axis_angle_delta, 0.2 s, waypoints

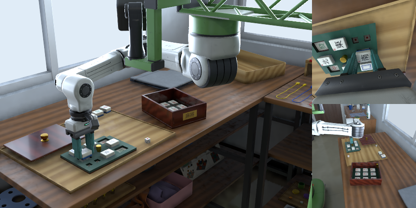R 676 212 43, 0 0 -100, 3 100 0, 39. Base. Camera -253 926 675, 60 -70 -38, -76 -65 -1

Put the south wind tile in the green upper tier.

position: 0.1 0.0 -0.9; rotation: 0.22 0.51 -0.83 0.5; gripper: 2.8
base: 0.0 0.0 0.0
